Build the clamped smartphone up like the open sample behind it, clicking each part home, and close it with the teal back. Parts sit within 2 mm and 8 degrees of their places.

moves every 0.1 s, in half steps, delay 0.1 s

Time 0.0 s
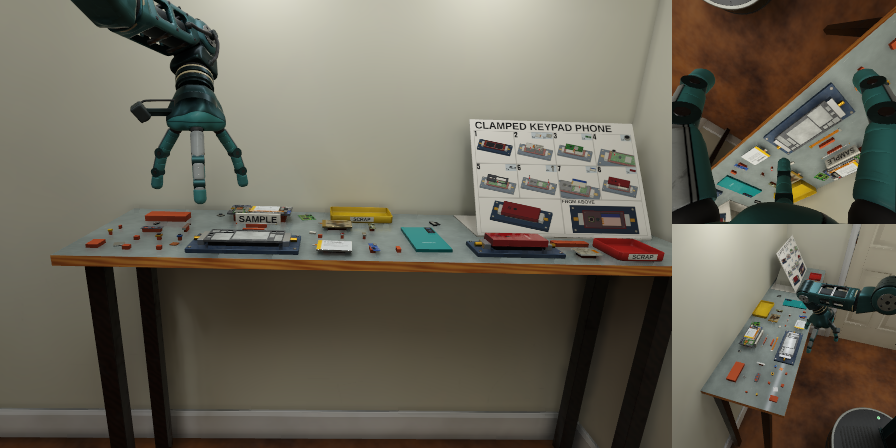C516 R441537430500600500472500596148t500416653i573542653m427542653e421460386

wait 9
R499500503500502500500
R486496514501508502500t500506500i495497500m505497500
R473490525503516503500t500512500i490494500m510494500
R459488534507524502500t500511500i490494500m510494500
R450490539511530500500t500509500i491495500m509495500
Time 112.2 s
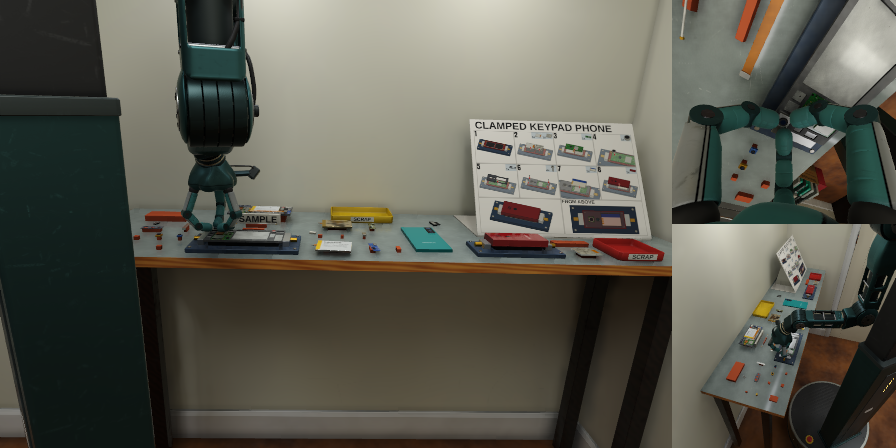C516 R435569469500600500503500400014t500485636i514508637m487508636e460505390

hold
Rt500498500
Rt500499500
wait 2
R500492500
R500484500t500503500i497498500m502499500
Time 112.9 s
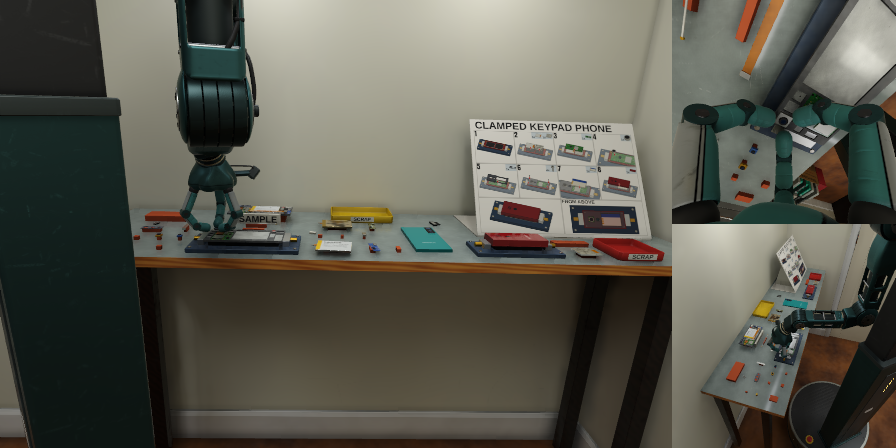C516 R435569469500600500503500400021t500481636i516509637m484509636e460505390

R500488500t500505500i495497500m504498500
Rt500505500
Rt500504500i495497500m504498500
R501502502t500504500i495497500m504497500
Rt500504500i495497500m504497500
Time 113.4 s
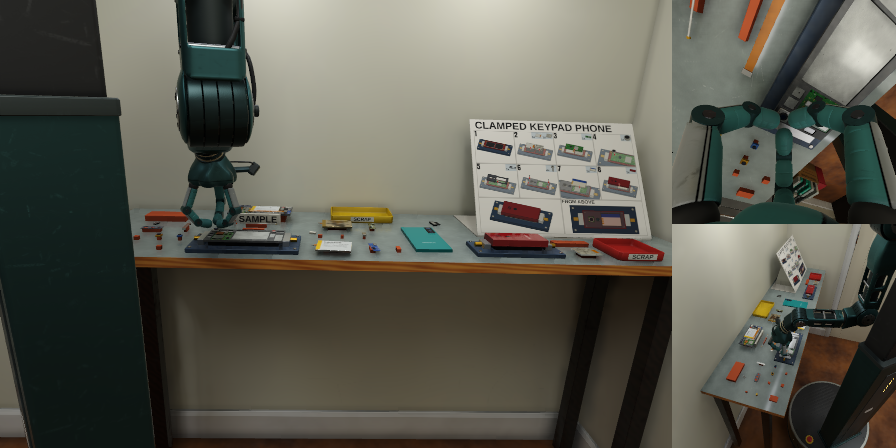C516 R435567469500600500503500400011t500487636i512507637m487507636e460505390

R500504500t500504500i495497499m504497500
R502508499t500504500i495497499m504497500
R501514497t500504500m505497500
R501516497t500501500i499499499m501499499
R501518497t500506496i491495494m508495494
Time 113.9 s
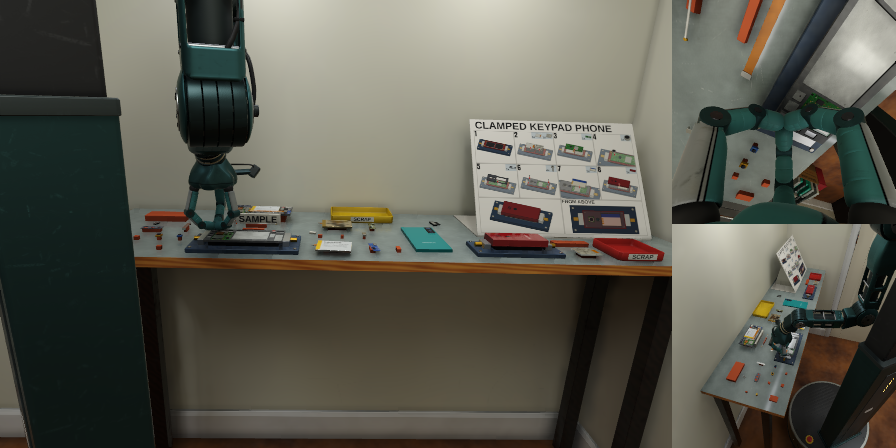C516 R436569469500600500503500400000t500491637i507504637m492504637e460505390

R501524497t500515488i480489481m519489481
R501526496t500522480i472484467m528484468
R501526496t500522480i472484467m528484467
Rm527484468
Rt500521481
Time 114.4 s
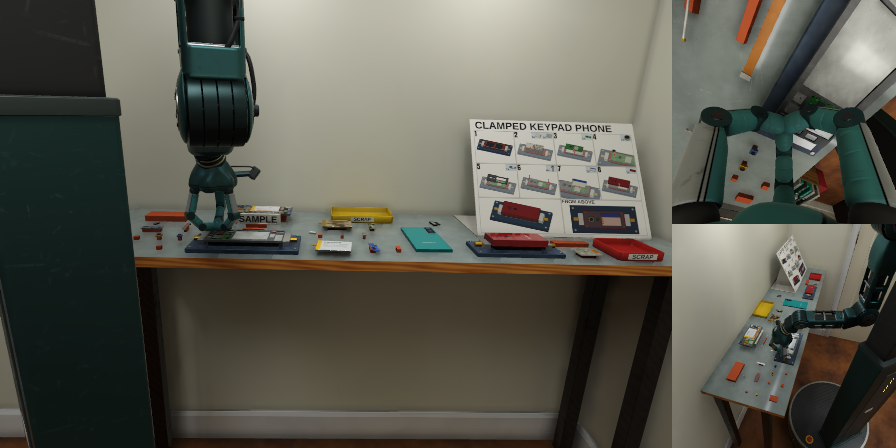C516 R436570469500600502503502400000t500494634i506503634m494504634e460505390

hold
R501522496
R501506496496502499500
R497490497496504499500i472484468m527484469
R484480497497516499500t500514487i479488478m520488478
R468474499500532500500t500499496i496498493m504497493
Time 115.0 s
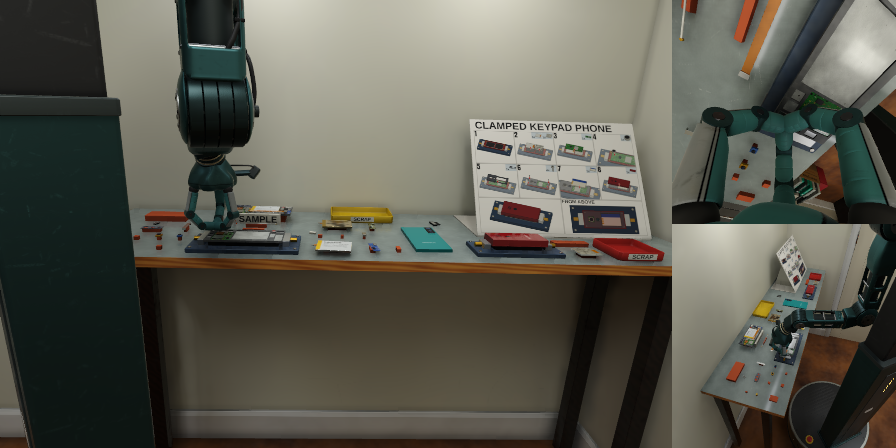C516 R435568469500600499500499400000t500494635i506503635m494504636e460505390

R453480500500546500500t500489500i509505500m491505500
R441486502500556500500t500487502i511506501m490506501
R435492502500564500500
R431494504500566500500t500496502m495503502
R431492504498566501500t500499500i502501501
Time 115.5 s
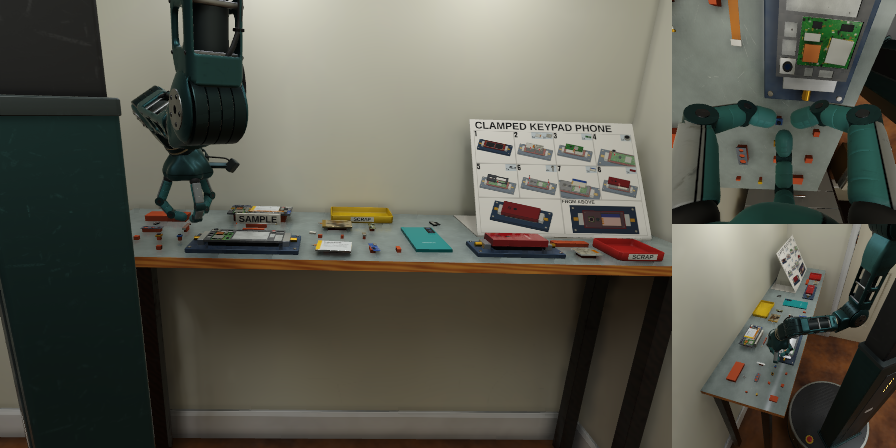C516 R421564469500600500454500411019t500481637i515509636m485509636e455505400

R435492502498564501500
R443492502500556500500
R454496502500546500500
R470506500498530501500
R483514500498518501500
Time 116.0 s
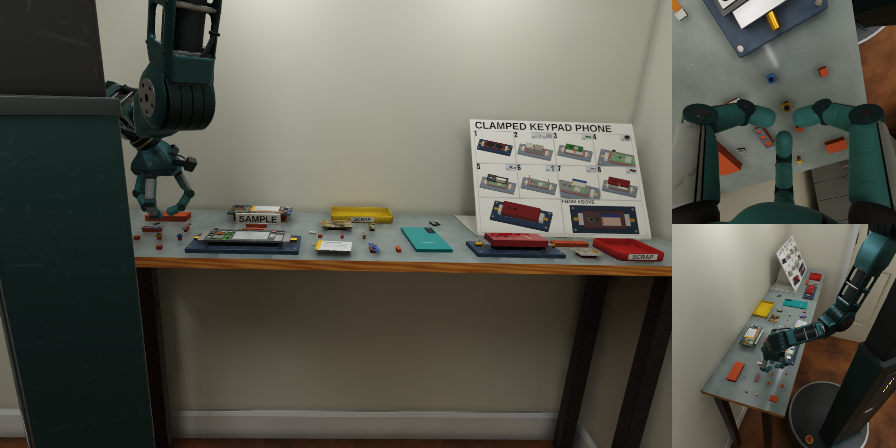C516 R406563470500600500417500445021t500481636i516509636m484509636e440502414

hold
hold
hold
R501518502500496500500
R501534502502492499500
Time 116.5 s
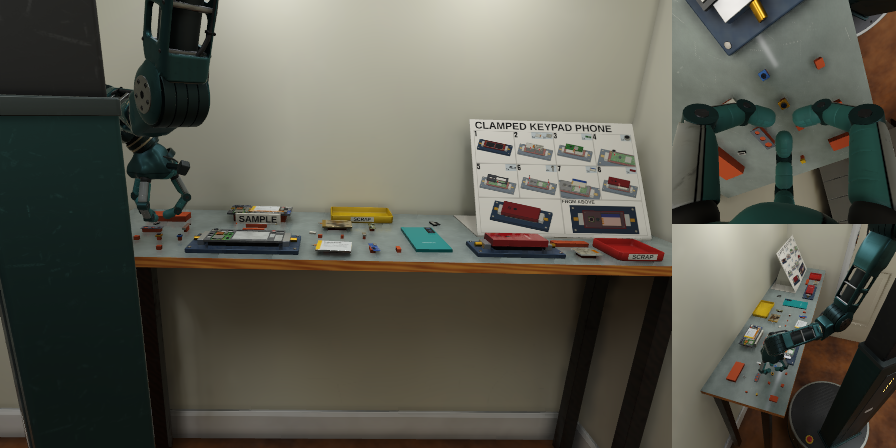C516 R405565470500600499414500449021t500481636i516509636m484509636e437501416

R501534502
R500528500501496502500
R500524500
R502520499500498500500
R500512500
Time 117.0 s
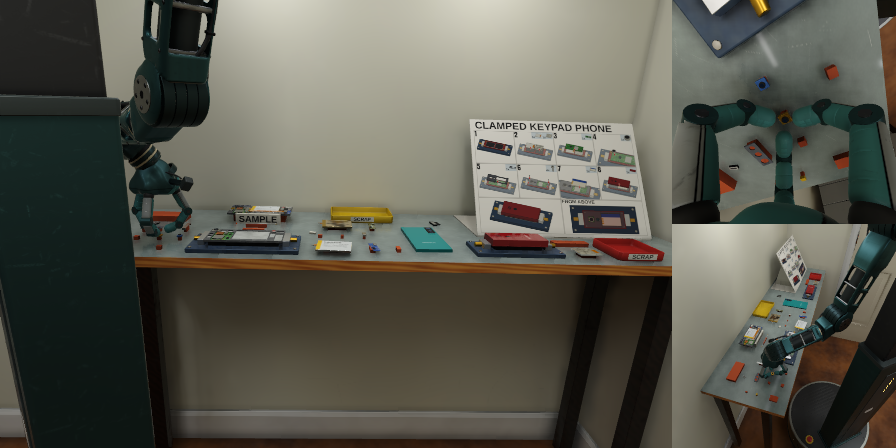C516 R405573470500600500416500445021t500481636i516509636m484509636e437501416

hold
hold
Rt500503500i498499500m502499500
Rt500505500i496498500m504498500
Rt500505500
Rt500504500i496498500m504497500
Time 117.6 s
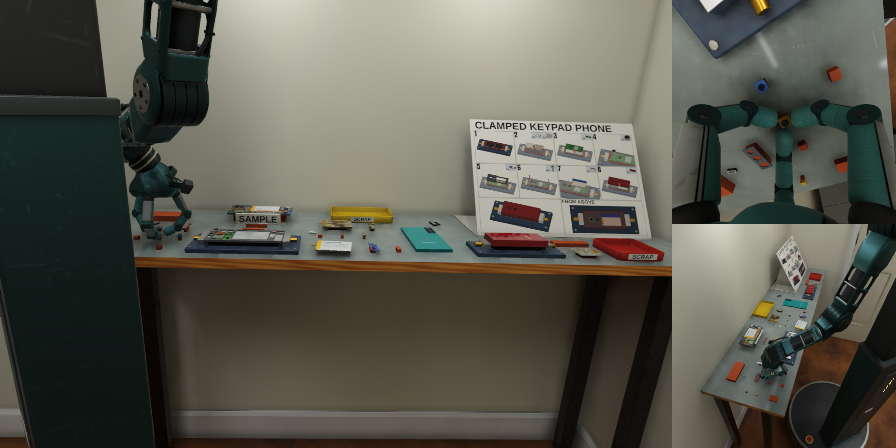C516 R405574470500600500416500445015t500485636i514508636m486508637e437501416

Rt500504500i496498500m504497500
Rt500504500i496498500m504497500
Rt500500499i499500499m501499499
R500502500t500502498i497498497m504498497
Rt500502497i495497496m505497496
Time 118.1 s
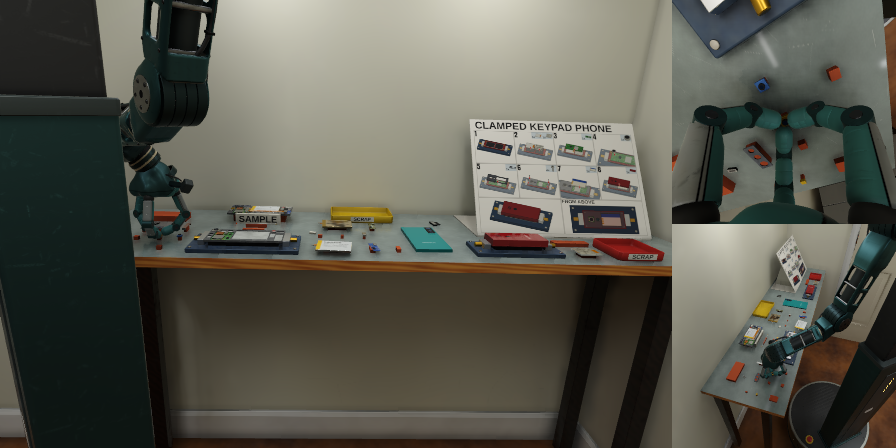C516 R405574470500600500416500445010t500487637i512507637m489507637e437501416

Ri496498497m504498497
hold
hold
R500486500
R500470500
R506462500
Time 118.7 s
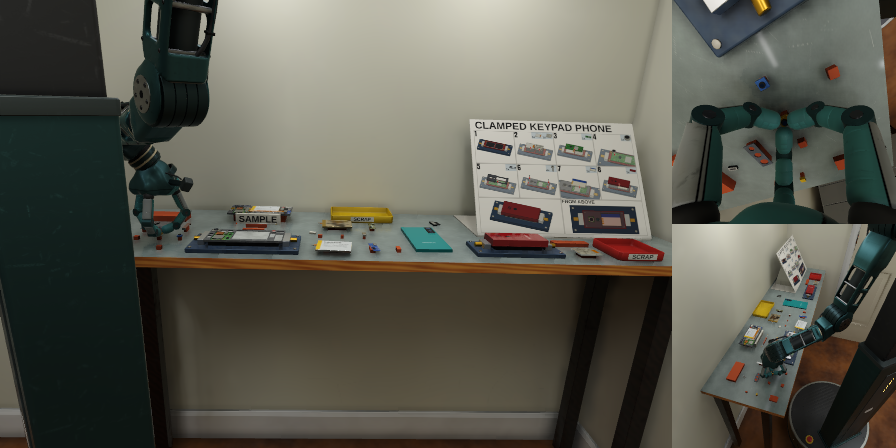C516 R405572470500600500416500445010t500487636i511507636m489506636e437501416

R515464499
R528474500
R540484500500502500500
R559492500
R577494500500502500500
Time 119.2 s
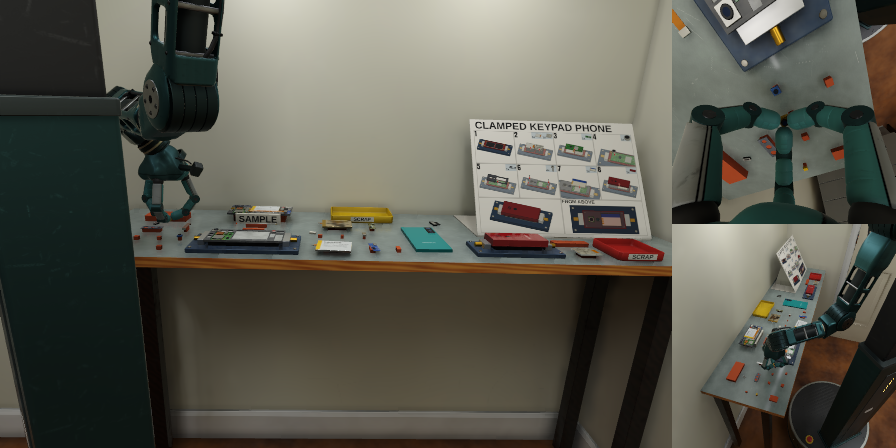C516 R410565470500600500416500445010t500487636i511507636m489506636e441502413

R591492499500502500500
R596492499
R587492500500502500500
R572496499
R547506500501502497500
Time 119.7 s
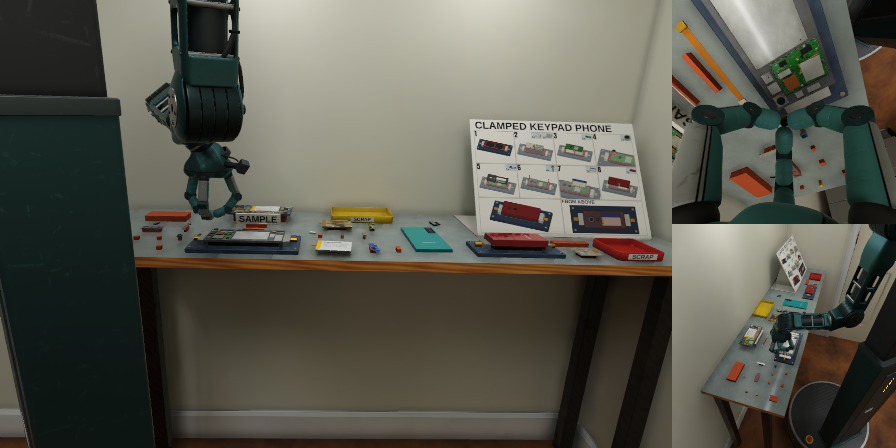C516 R435563470499600500415499447010t500487636i511507636m489506636e453505404

R523514500
R508512499
hold
R500500500
hold
R500500500
R500508500
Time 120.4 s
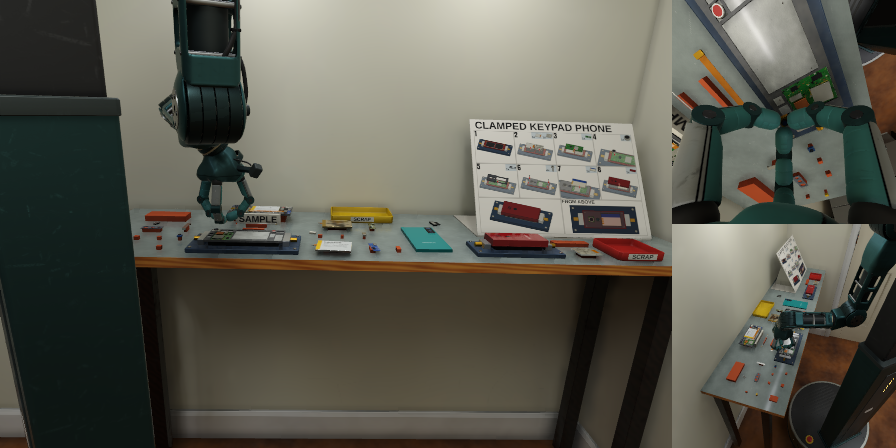C516 R440565470500600500415500448010t500487636i511507636m489506636e455505402

R498516501i497497498m503497497
R498516501i497497498m503497497
R498512501i497497498m503497497
R500512500500502500500i497497497m503496497
R500510500t500502499i498498498m503497498
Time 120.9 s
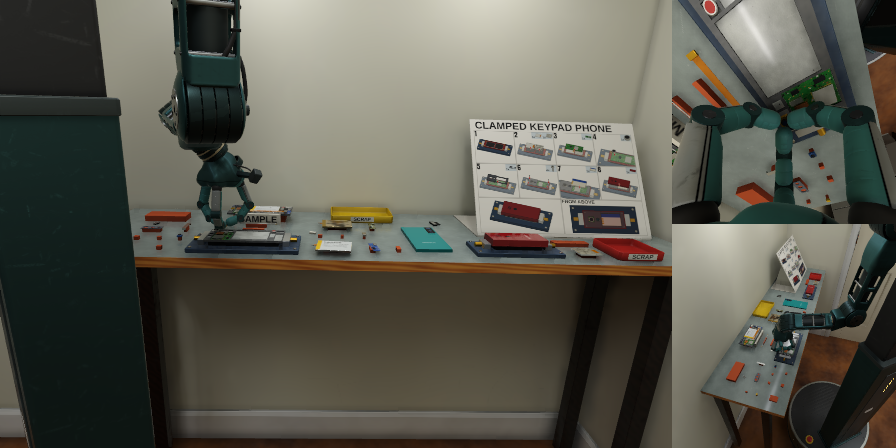C516 R440568470500600500415500448010t500487636i511507636m489506636e454505402

R500506500t500501499i499499499m501499499
Rt500499500i501500500m499500500
Rt500498500i501501500m499501500
Rt500497500i502501500m498501500
Ri503501500m497502500
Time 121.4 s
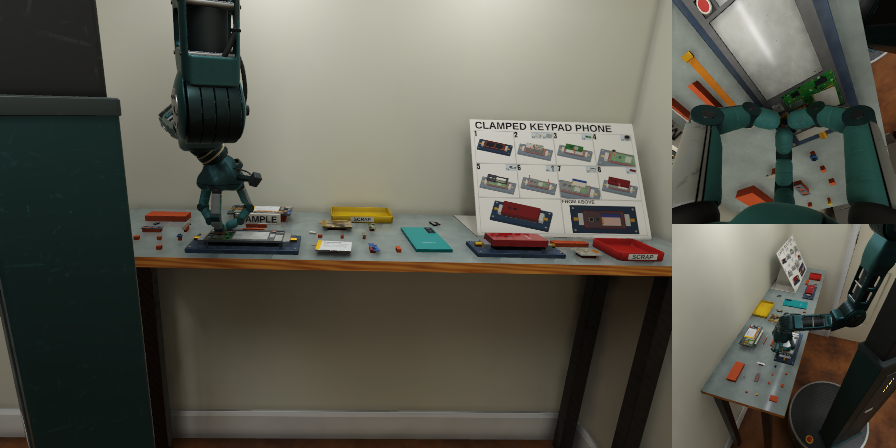C516 R439569470500600500414500448011t500486636i512507636m489506636e454505402

hold
hold
hold
hold
R500490500
R500484500t500503500i498499500m502499500
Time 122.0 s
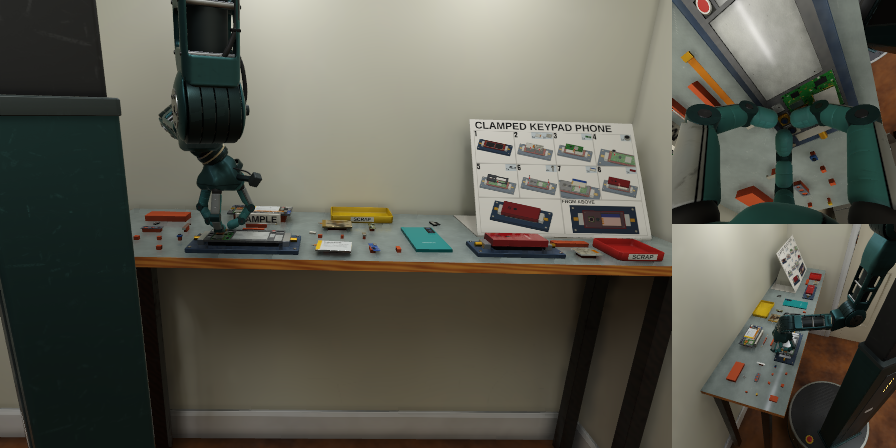C516 R439569470500600500414500448016t500484636i514508636m486508636e454505402

R502488499500508500500t500505500i496498500m504498500
R502498499500518500500
R500502500500524500500t500504500i496498500m504498500
R500502500500524500500t500504500i496498500m504498500
R500502500500524500500t500504500i496498500m504498500
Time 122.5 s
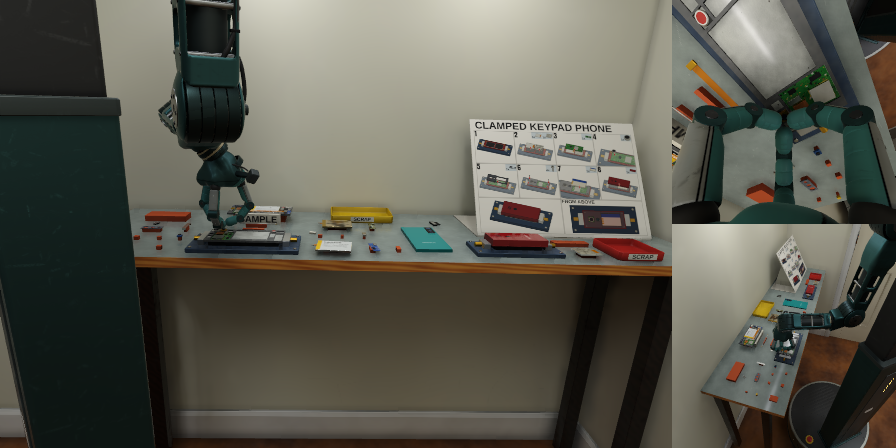C516 R440567470500600500409500458007t500489636i511506636m490506636e454505404

R500504500500522500500t500504500i496498500m504498500
R499508498500514500500t500504500i496498500m504498500
R499512498t500501499i498499499m501499499
R499514498t500503498i496498497m504498497
R499518498t500507495i491495493m509495493
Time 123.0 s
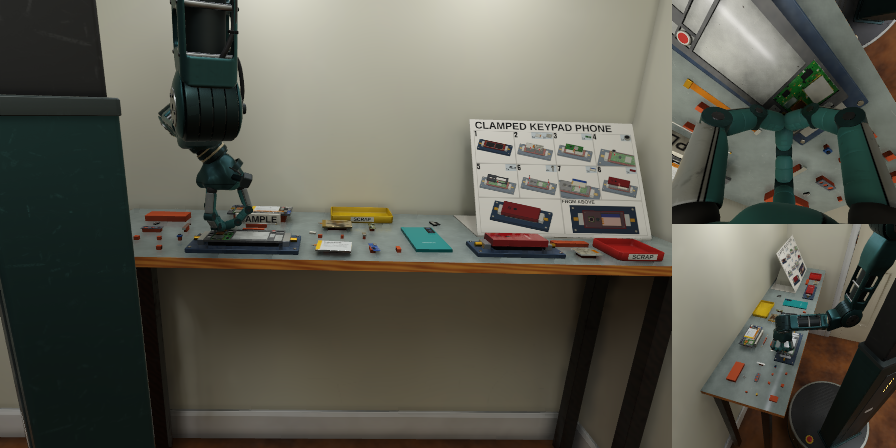C516 R440569469500600500404500472000t500492637i508504638m493504637e452505406

R501522497t500516488i480488481m520488481
R501526497t500523480i472484468m528484468
R501524497t500522480i472484467m528484468
Rt500522481i472484468
hold
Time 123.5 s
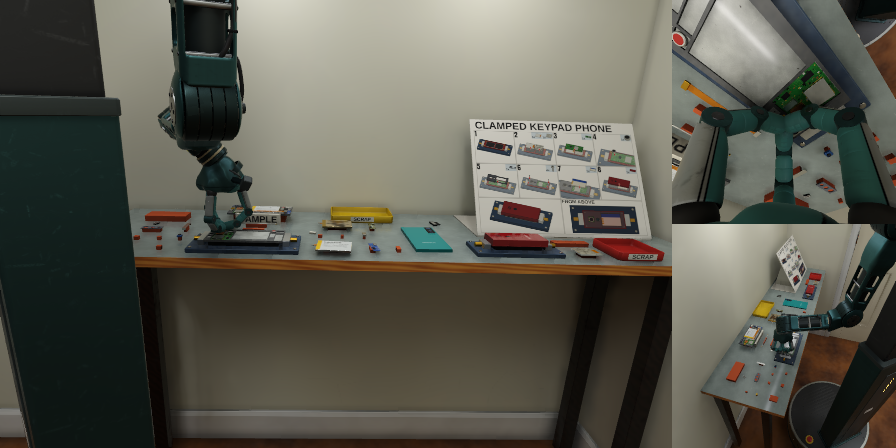C516 R440570469500600501404500473000t500494634i506504635m494504634e452504406

hold
R499506498
R496490499496498499500
R478478499497492499500
R456470501500486500500m527484467
R433474503500480500500t500515486i479488477m521488477
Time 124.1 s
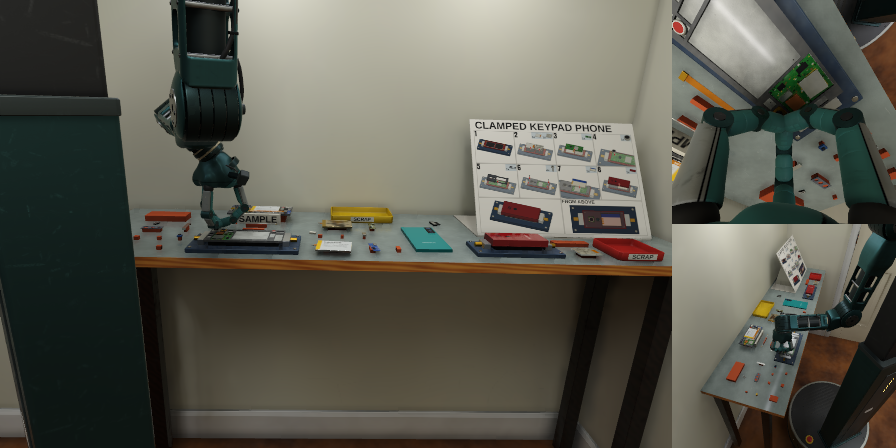C516 R437567469500600500405500469000t500494636i506503636m494503636e452505406

R420482504500476500500t500500495i495497492m505497492
R420488504500476500500t500489501i508504500m492504500
R431492504499480503500t500488501i509505501m491505501
R453502505499488503500t500491503
R475512501500494500500m495503502
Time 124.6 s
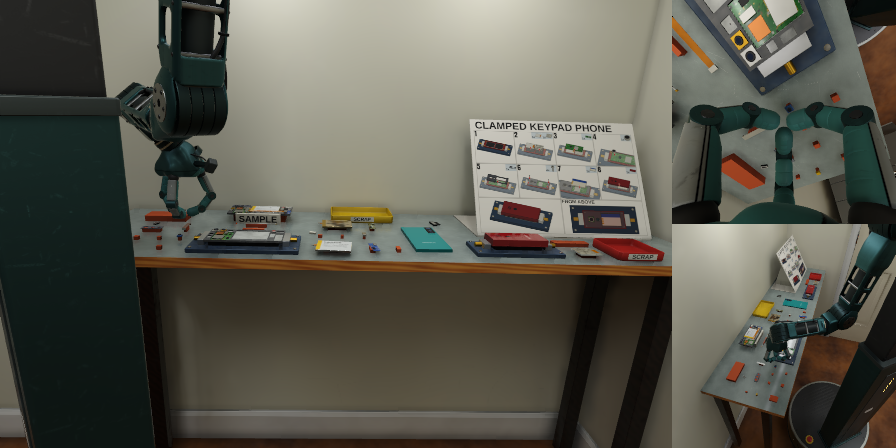C516 R417563470500600500413500451012t500484636i512507636m488507635e445503411

hold
R499504498501498502500
R501500502
hold
R500500500
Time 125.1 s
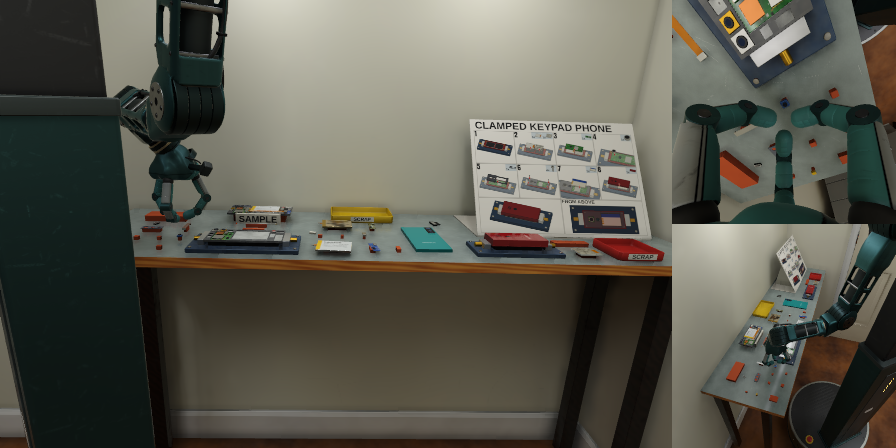C516 R416564470500600500414500449018t500483637i515509637m485509636e444503412

hold
R499510498
R500524500499502498500
R500532500
R500530500500502500500
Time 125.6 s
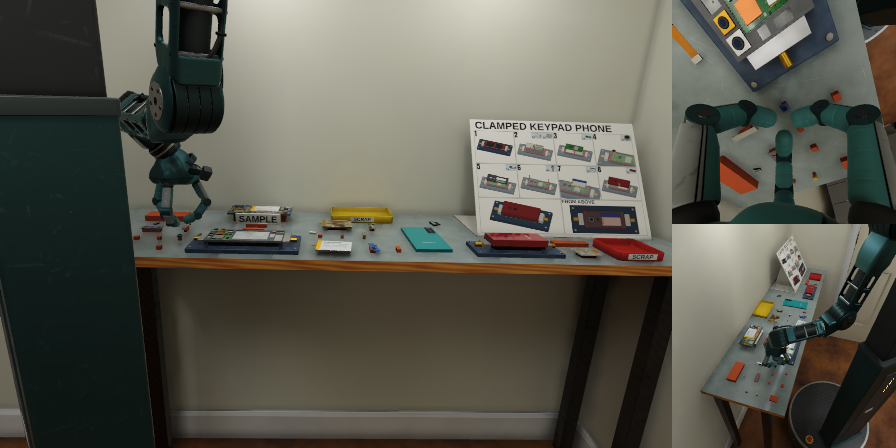C516 R416568470501600500413500450018t500483637i515509637m485509636e443503412

R500526500
R500522500
R502516499
R502508499
R500502500
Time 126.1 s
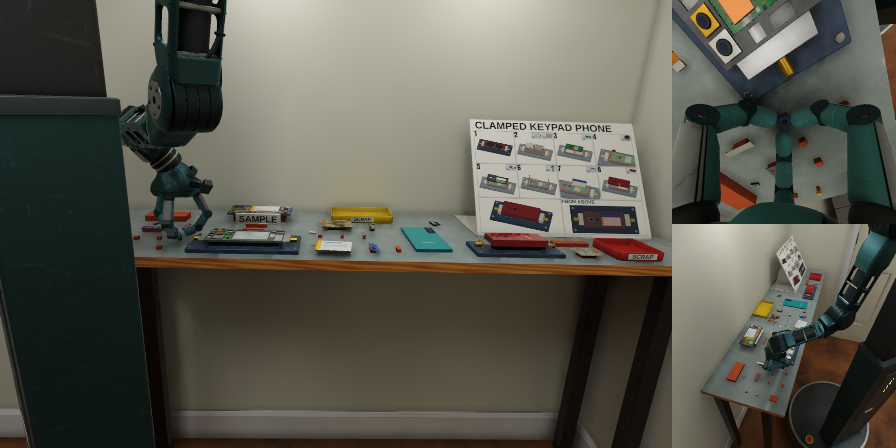C516 R416574470500600500413500451018t500483637i515509637m485509636e443502413

hold
Rt500506500i496497500m504498500
hold
Ri495497500m504497500
Rt500505500i495497500m505497500
Rt500504500i495497500
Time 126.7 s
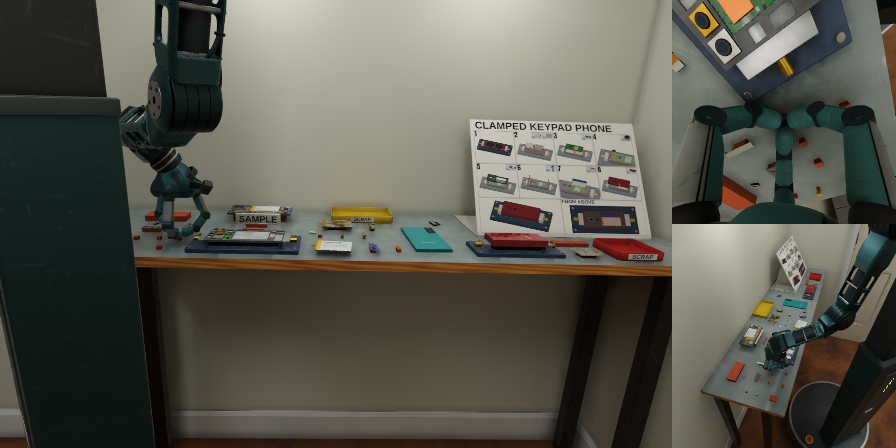C516 R416574470500600500413500451009t500488637i511506637m488507637e443502413

Rt500500499i499499499m501499499
Rt500502497i496498496m504498496
Rt500503496i496498495m505497495
hold
Ri496498497
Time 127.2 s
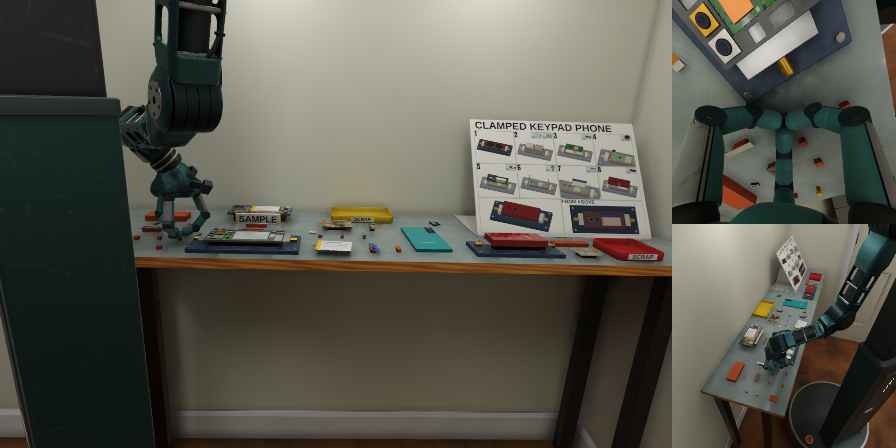C516 R416574470500600500413500451007t500488637i509505636m489506637e443502413

Rt500503498
hold
hold
R500484500
R502468499
R506460500
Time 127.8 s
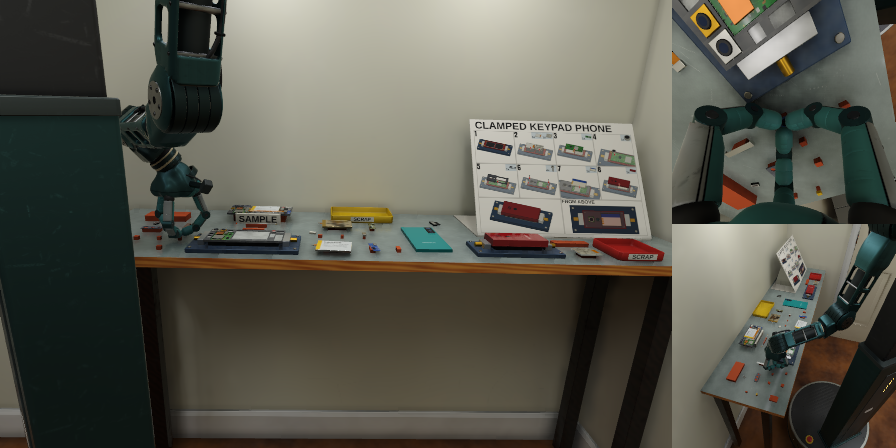C516 R416573470500600500413500451007t500488636i510505636m489506637e443503413

R515462499
R532474499
R549486499
R570490500500498500500
R585490499500496500500
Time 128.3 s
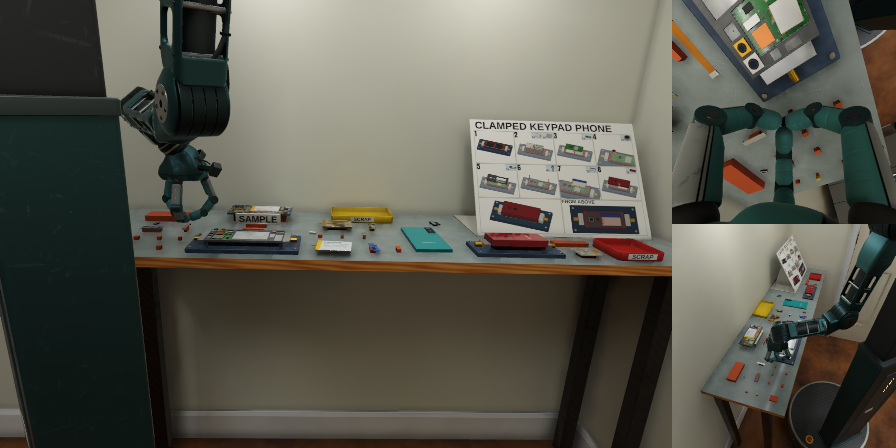C516 R422564470500600500413500451007t500488636i510505636m489506637e447504410

R587492498
R576494498499498498500
R551504499
R528512500502498499500
R511510500
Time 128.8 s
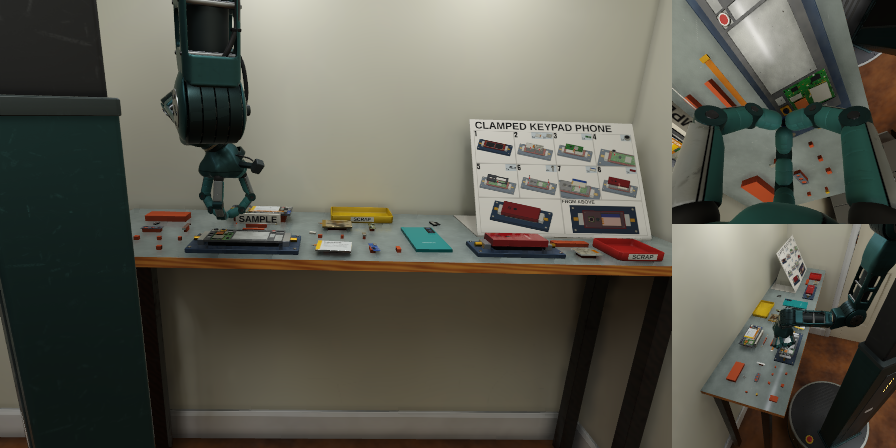C516 R442563470500600499414500449007t500488636i510505636m489506637e455505402

hold
hold
R502510499499500498500i497498498m505496496
R502520499
R500520500
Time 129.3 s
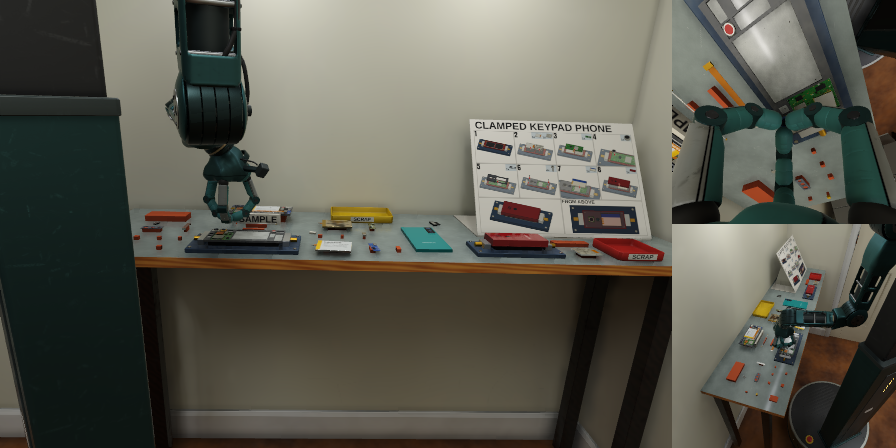C516 R443564470500600500414500448007t500488636i510505636m489506637e455505401

R498514501i498498499m504496497
R501510502i498499499m503497497
R501510502t500502499i499499500m503498498
R500506500t500501500m501499500
Rt500499500i500500499m499500501
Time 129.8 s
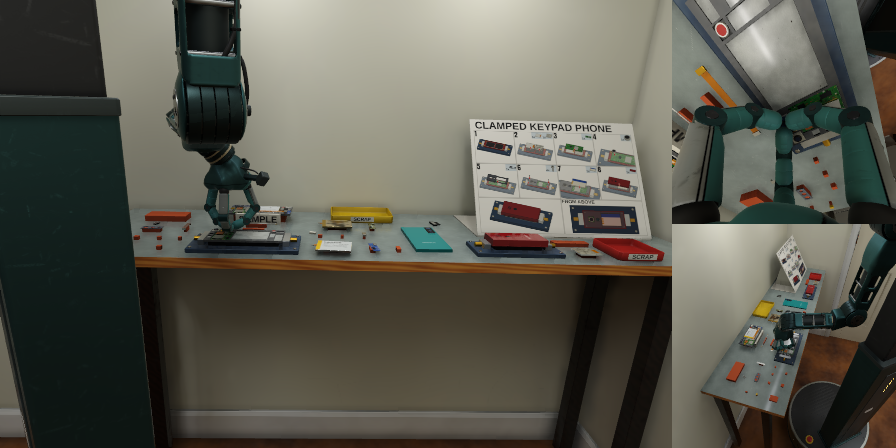C516 R443569470501600500415501448007t500488637i510506637m489506636e455505401

Rt500498500i501501499m498501501
Rt500497499i502501499m497502500
Rt500497500i503502500m496502501
Rt500497500m495503501
hold
